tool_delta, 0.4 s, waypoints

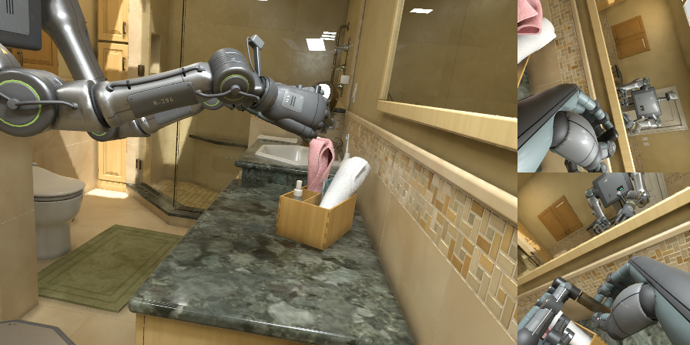R 121 70 805, 28 44 86, 95 1 -31, 12, tips 18 40 148, 29 70 149, 8 71 149, -12 51 66, -26 50 60. L 126 8 846, 66 -20 -72, -74 -32 -59, 14, tips 18 -39 148, 28 -71 149, 7 -71 149, -12 -51 67, -26 -49 61. Camera 453, 2 23 97, 99 -10 0

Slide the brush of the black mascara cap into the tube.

R501500500500500500488t504524491i498488496m499490496r500500499l501500500 L499499500482500500486t502485495i499509497m500507497r500500500l501501500
